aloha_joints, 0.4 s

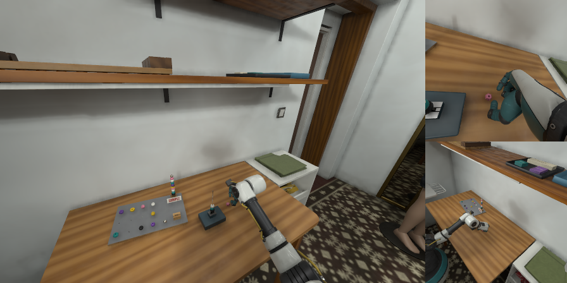R joints 26 33 89 30 -72 27, 571 -422 39, 10 24 -97, 92 -38 0, 15, tips 17 26 106, 17 68 108, 7 44 74, -9 40 66, -22 39 60. Torso joints 313. Base. Camera 105 -49 628, 80 -44 -40, -47 -88 3
[0.449, 0.569, 1.560, 0.529, -1.263, 0.473, 0.15, 0.017, 0.026, 0.106, 0.017, 0.068, 0.108, 0.007, 0.044, 0.074, -0.009, 0.040, 0.066, -0.022, 0.039, 0.060, 0.313, 0.000, 0.000, 0.000]

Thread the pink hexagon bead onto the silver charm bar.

[0.458, 0.570, 1.518, 0.538, -1.235, 0.455, 0.16, 0.017, 0.025, 0.107, 0.017, 0.068, 0.108, 0.007, 0.044, 0.074, -0.010, 0.040, 0.065, -0.021, 0.039, 0.060, 0.313, 0.000, 0.000, 0.000]
